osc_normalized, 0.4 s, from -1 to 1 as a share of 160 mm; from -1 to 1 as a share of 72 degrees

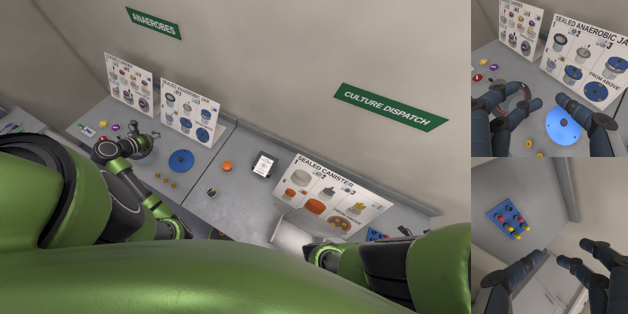R 223 -676 1048, 33 -59 -74, 56 -51 65, 34, tips 0 -18 145, 12 49 146, -12 17 147. L 454 471 1149, 72 30 -62, 30 -95 -10, 33, tips 0 17 145, 12 -49 146, -12 -16 147. Base. Camera 93 11 1789, 44 8 -89, 18 -98 0

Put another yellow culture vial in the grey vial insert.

[-0.100, -0.162, -0.170, 0.091, 0.118, 0.173, 0.47, 0.000, 0.000, 0.000, 0.000, 0.000, 0.000, 0.000, 0.000, 0.000, -0.001, -0.002, 0.001, 0.000, 0.000, 0.000, 0.48, 0.000, 0.000, 0.000, 0.000, 0.000, 0.000, 0.000, 0.000, 0.000, 0.000, 0.000, 0.000]
